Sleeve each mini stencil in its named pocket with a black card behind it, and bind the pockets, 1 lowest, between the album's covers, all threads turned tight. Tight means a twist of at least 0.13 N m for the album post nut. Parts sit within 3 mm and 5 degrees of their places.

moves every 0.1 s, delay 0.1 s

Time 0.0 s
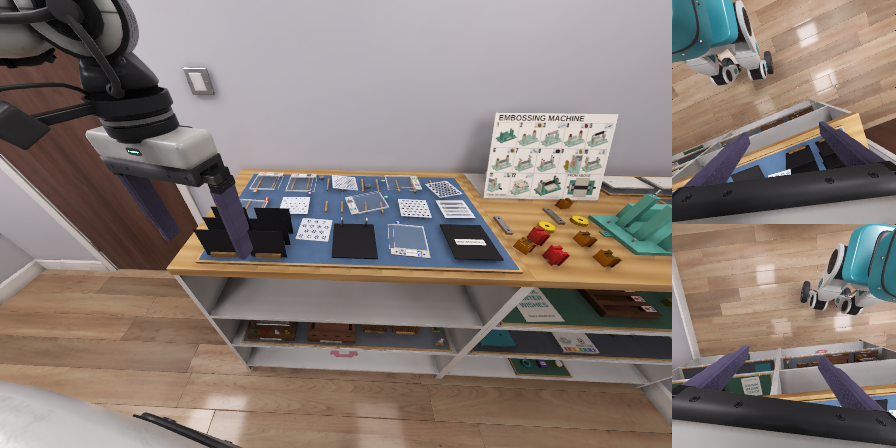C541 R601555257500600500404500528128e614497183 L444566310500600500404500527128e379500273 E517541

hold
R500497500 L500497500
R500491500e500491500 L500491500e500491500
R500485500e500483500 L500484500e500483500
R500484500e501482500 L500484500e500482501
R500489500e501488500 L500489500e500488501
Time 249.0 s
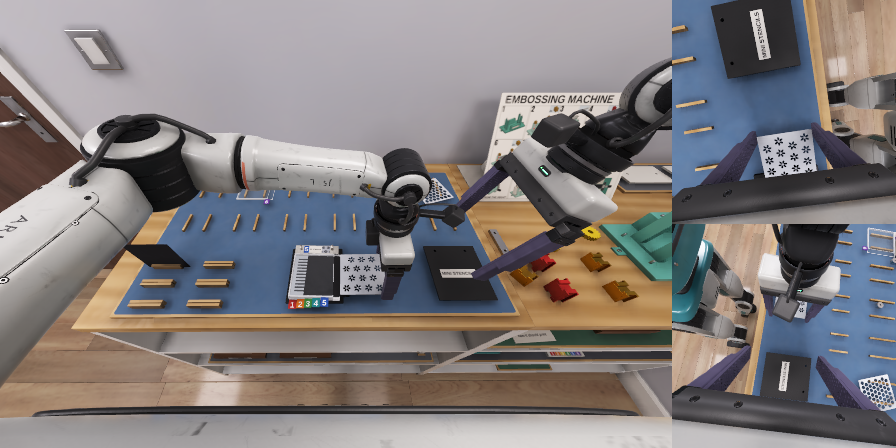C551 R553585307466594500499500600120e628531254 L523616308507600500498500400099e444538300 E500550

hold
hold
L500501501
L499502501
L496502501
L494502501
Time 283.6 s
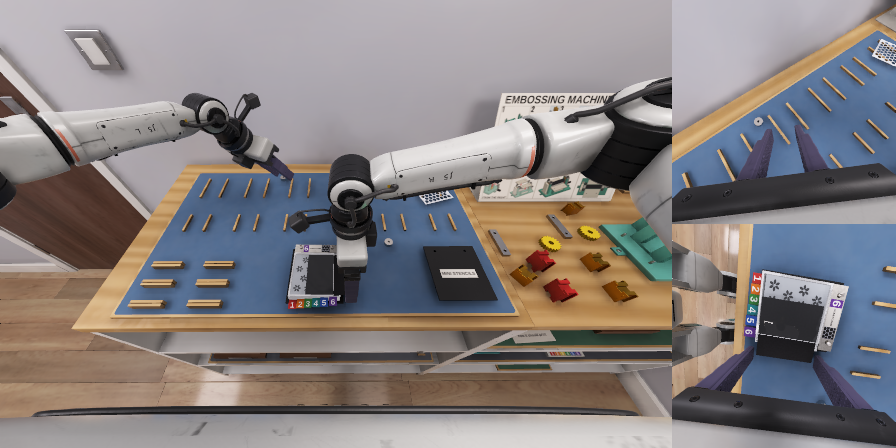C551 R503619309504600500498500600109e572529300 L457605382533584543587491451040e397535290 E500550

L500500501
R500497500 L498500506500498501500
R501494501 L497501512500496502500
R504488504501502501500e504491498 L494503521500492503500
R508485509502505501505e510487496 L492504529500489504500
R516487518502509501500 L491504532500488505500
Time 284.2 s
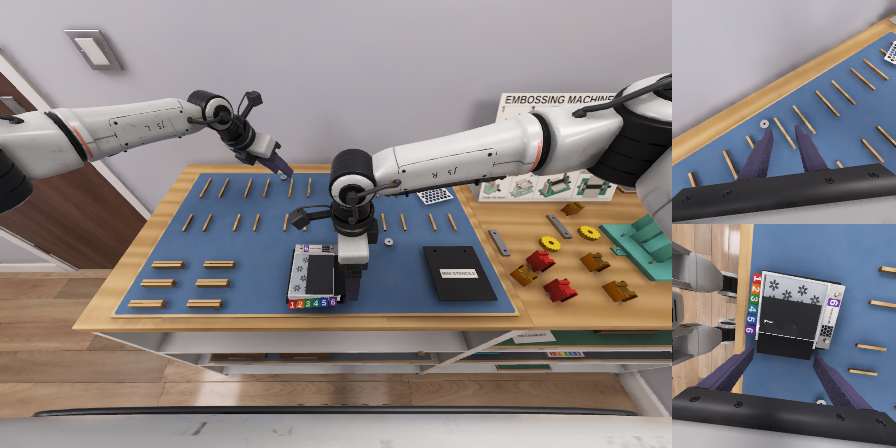C551 R504616309504600501500499600109e573527300 L455606388527585544590493457040e401535293 E500550

R524491527503512502500 L491505531500488505500
R529494533504515503500 L493507524501490504500
R532497536505517503500 L495509516501494502500
R532498536505517503500 L497508508500497501500
R531498536505517503500 L499506503
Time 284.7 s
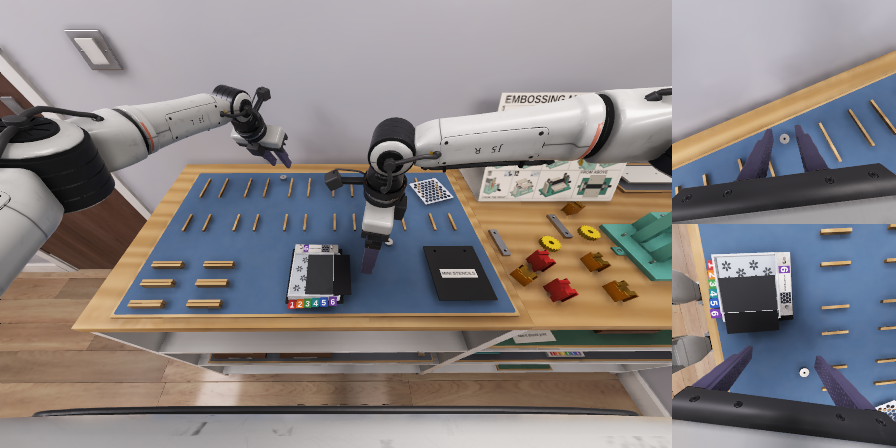C551 R517611325500600507524494597114e585525296 L450609402513587548597499475040e418538299 E500550

R532498536504517503500
R532498537504516504500
R532497537505516504500
R532497536505517504500 L500500500
R531498536504517505500e510502494
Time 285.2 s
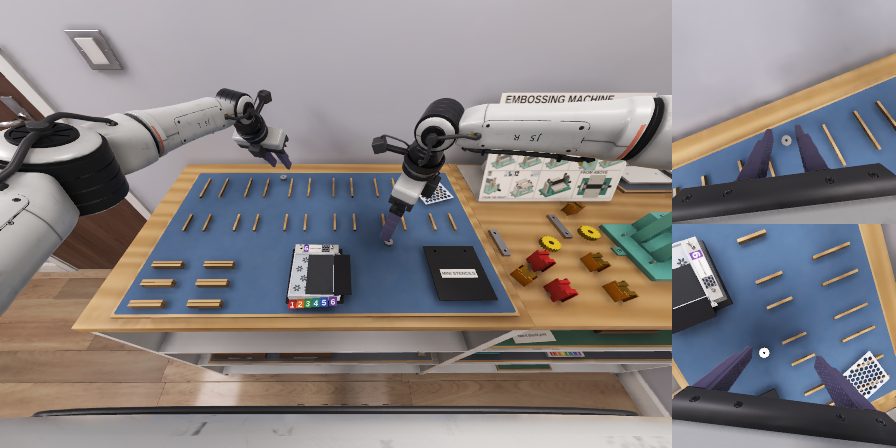C551 R533610343497599514551490585114e596527291 L450610402512587548597500476040e420540299 E500550

R532498536504516505500e507502496
R532497536504516505500
R532497536504517506500
R532497537504517506500
R531498536504516506500
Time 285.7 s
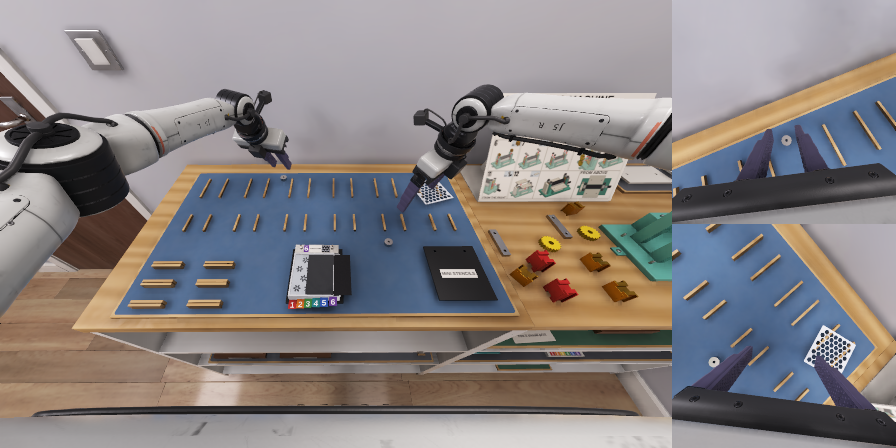C551 R552608365492597523579492561114e600529289 L450611402512587548597500476040e420540299 E500550

R530498536504515506500
R529499534503515506500
R524502527503512505500
R517506519502509503500
R509507511501505501500
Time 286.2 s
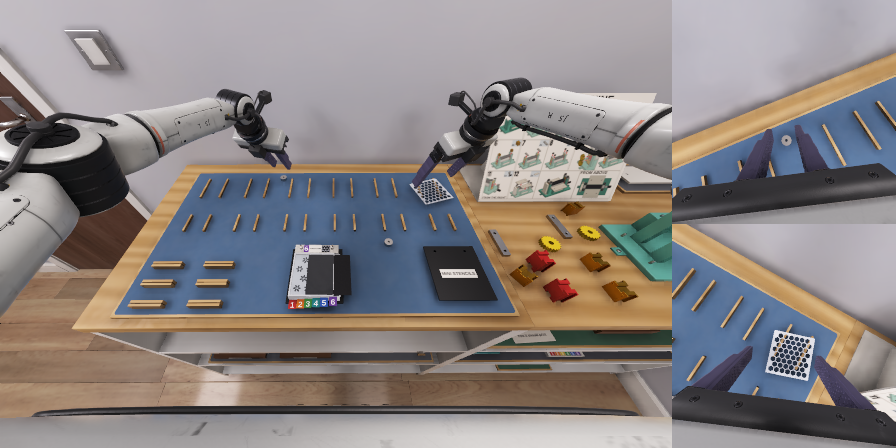C551 R568608384489594531593499536114e597534291 L450611402512587548597500476040e420540299 E500550

R503506504
R500503501501500500500
hold
hold
hold
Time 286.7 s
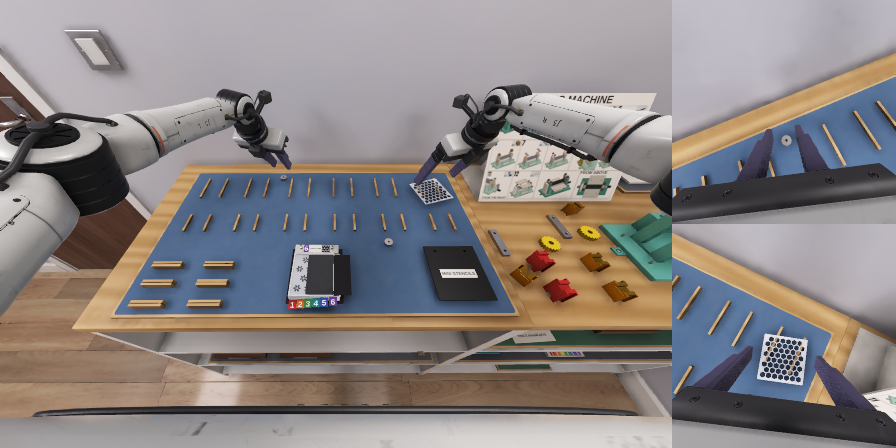C550 R570611387489594533595500532114e595536292 L450611402512587548597500476040e420540299 E500550

hold
R501505500 L500505500501500500500
R501510500 L501509500
R500517501 L500514500
R500520501 L500517500
R500519500500501500500 L500517499
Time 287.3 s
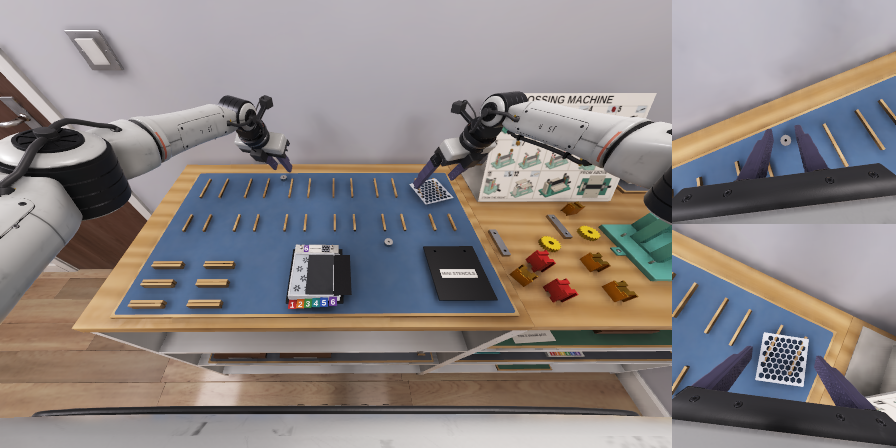C550 R571615387489594532595500532114e594539293 L450614402512586549597500476040e420542299 E500550

R500515500 L501513500
R500509500 L500508500
R500505500 L500505500
hold
L500500500
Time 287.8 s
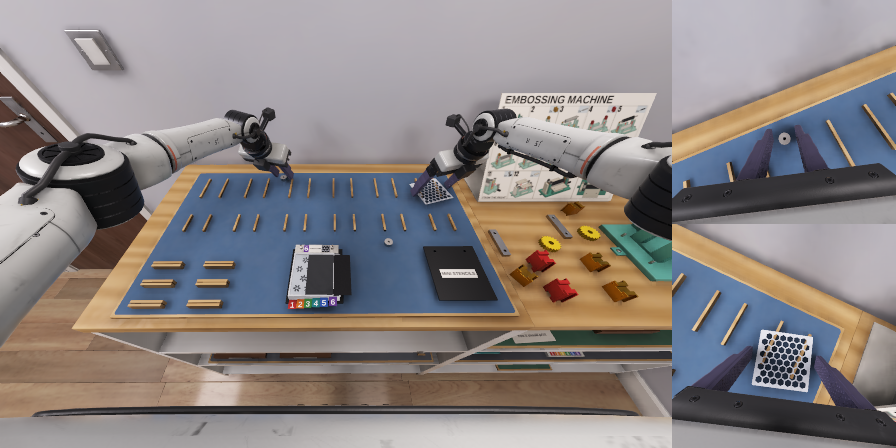C551 R571622387489594532595500531114e593542293 L450621402512587549597500476040e422545299 E500550

R500500500500500500482 L500499500500500500470
hold
L500500500
hold
hold
hold
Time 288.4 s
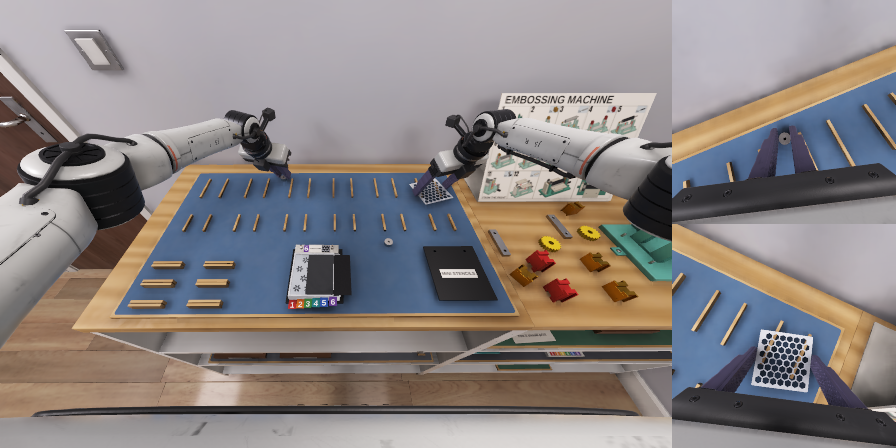C551 R571622387489594533595500531099e593542293 L451621402512587549597500476021e422545299 E500550

R500500500500500500496
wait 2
R500497500 L500498500
R500494500 L500494499
R496489496 L499488494
R490487490500501500500 L498485487
R481488481500502500500 L498488474500500500500
R474491474500503500500 L497493463
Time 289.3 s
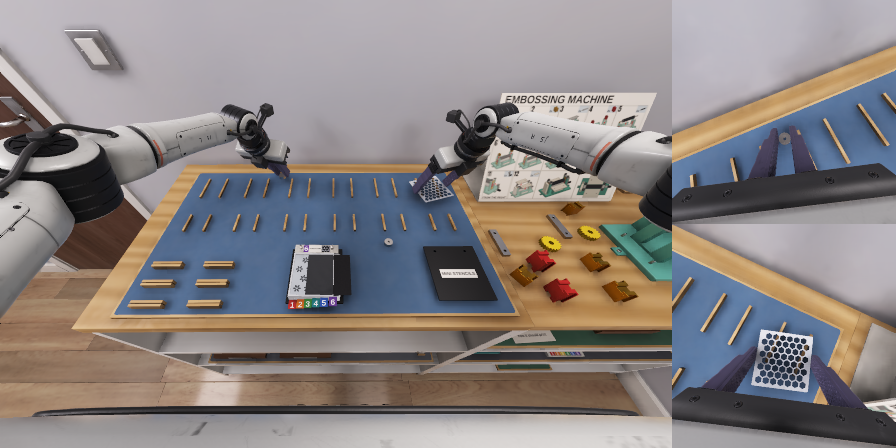C551 R569618385489594533595500531099e596539292 L450616400512586549597500476021e416541298 E500550

R469493469499503500500e510483493 L497497454e460476484
R466495467499504500500 L497499449e464476482
R464496466499504500500 L497501447
R464497466499504501500 L496501447
R464496466499504501500 L496501448
